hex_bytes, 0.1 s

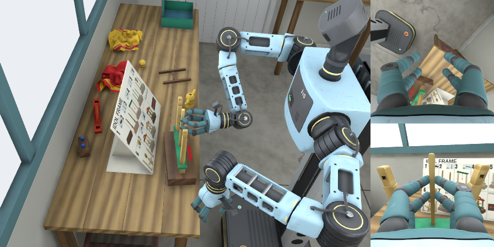R 57 875 867, -99 -1 -13, -13 1 99, 4, tips 19 -10 130, 19 10 130, -19 10 130, -19 -10 130. L 142 909 530, 1 100 2, -85 2 -52, 43, tips 19 30 131, 19 -30 131, -19 -30 131, -19 30 131. Base. Camera 1098, 5 71 70, 100 -7 0

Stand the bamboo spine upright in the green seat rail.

7787FD7FB800800800FFF8008008008008008008008008008008008008008008008008008009BB800800800800800800800800800800800800800800800
